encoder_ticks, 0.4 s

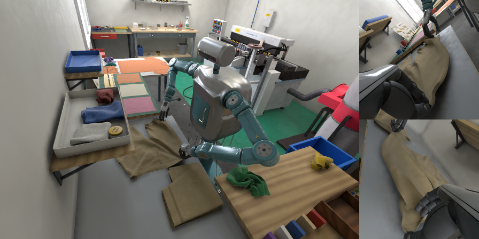R joints 53 82 -93 138 19 -30 43, 309 -227 37, 5 5 -100, 73 69 7, 44, tips 15 17 125, 22 76 125, 4 76 125. L joints 48 80 -81 130 70 -18 -17, 329 204 51, 9 -18 -98, -45 87 -21, 0, tips 16 -32 123, 21 -42 123, 5 -42 123. Torso joints 307. Base. Camera 678 831 860, -35 -73 -59, -92 38 7
2650,2983,993,3624,2267,1703,2539,44,15,17,125,22,76,125,4,76,125,2596,2958,1121,3528,2843,1845,1857,0,16,-32,123,21,-42,123,5,-42,123,307,0,0,2048

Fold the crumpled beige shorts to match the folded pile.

2641,2953,958,3584,2194,1715,2586,44,15,17,125,22,76,126,4,76,125,2597,2958,1122,3528,2844,1843,1857,0,18,-58,112,18,-27,114,5,-36,120,306,0,0,2048
